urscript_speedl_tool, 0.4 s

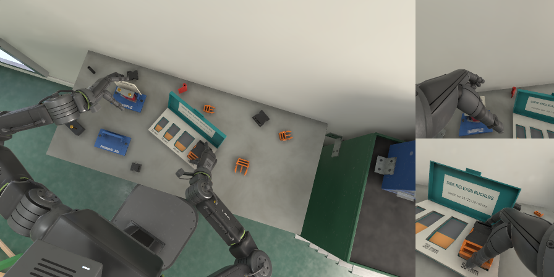R -8 1035 106, -30 88 36, 64 -10 76, 55, tips 13 -8 104, 13 83 106, 5 38 52, -9 36 47, -18 35 43. L -252 850 277, 58 81 -4, -6 0 -100, 81, tips 13 10 103, 18 -89 104, 3 -90 105, -11 -90 102, -24 -88 86. Base. Camera 1911, 2 99 15, 100 -2 0

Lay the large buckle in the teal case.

speedl(in_tool([-0.002, -0.006, 0.004, 0.06, 0.00, 0.03]), a=5) # right
rq_move(126) # right
set_thumb([0.000, 0.000, 0.000]) # right
set_index([0.000, 0.000, 0.000]) # right
set_middle([0.000, 0.000, 0.000]) # right
set_ring([0.000, 0.000, 0.000]) # right
set_little([0.000, 0.000, 0.000]) # right
speedl(in_tool([0.000, 0.000, 0.000, 0.00, 0.00, 0.00]), a=5) # left
rq_move(0) # left
set_thumb([0.000, 0.000, 0.000]) # left
set_index([0.000, 0.000, 0.000]) # left
set_middle([0.000, 0.000, 0.000]) # left
set_ring([0.000, 0.000, 0.000]) # left
set_little([0.000, 0.000, 0.000]) # left
set_base([0.000, 0.000, 0.000])
